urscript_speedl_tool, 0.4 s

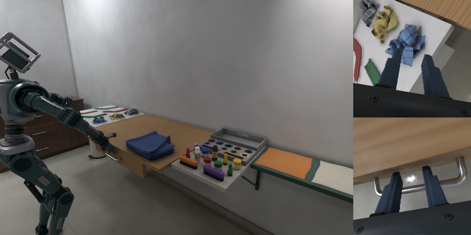R -473 621 1231, 21 81 55, 73 24 -64, 30. L -919 400 1659, 67 58 47, -19 74 -65, 29. Base. Camera 1403, 0 29 96, 100 1 0

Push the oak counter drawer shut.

speedl(in_tool([0.021, 0.001, 0.013, 0.02, 0.01, 0.01]), a=5) # right
rq_move(185) # right
speedl(in_tool([0.000, 0.000, 0.000, 0.00, 0.00, 0.00]), a=5) # left
rq_move(187) # left
set_base([0.000, 0.000, 0.000])
